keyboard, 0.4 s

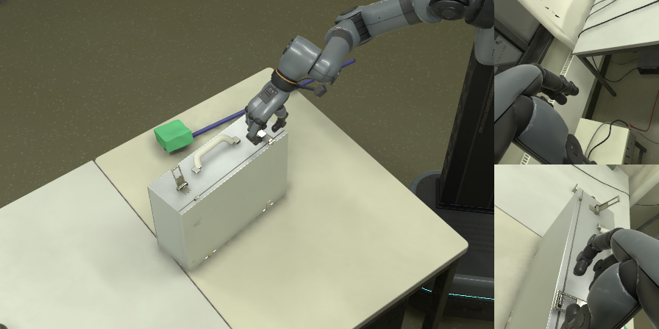R 13 1467 1337, -1 100 -1, -84 -2 -55, 20, tips 17 21 108, 26 72 109, 6 43 75, -13 41 66. L 554 1297 1019, 0 100 0, 15 0 99, 96, tips 17 13 122, 29 -106 123, 6 -107 125, -18 -107 121. Camera 1734, -2 76 65, 100 2 0

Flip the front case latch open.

R> d5 f10 w4 x1
